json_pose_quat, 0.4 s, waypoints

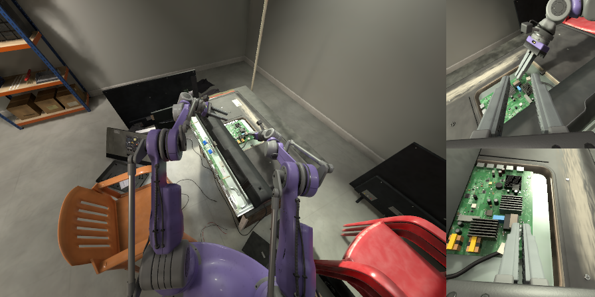R 764 72 67, 54 54 -64, 71 -71 0, 4. L 682 226 243, 30 -84 -45, -95 -26 -14, 32. Camera 27 23 846, 57 19 -80, 32 -95 0
{"right": {"position": [0.764, 0.072, 0.067], "rotation": [0.163, -0.837, -0.346, -0.390], "gripper": 0.004}, "left": {"position": [0.682, 0.226, 0.243], "rotation": [0.268, 0.654, -0.544, 0.452], "gripper": 0.032}}

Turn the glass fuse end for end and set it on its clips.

{"right": {"position": [0.764, 0.072, 0.061], "rotation": [0.163, -0.838, -0.345, -0.390], "gripper": 0.000}, "left": {"rotation": [0.267, 0.652, -0.546, 0.453]}}
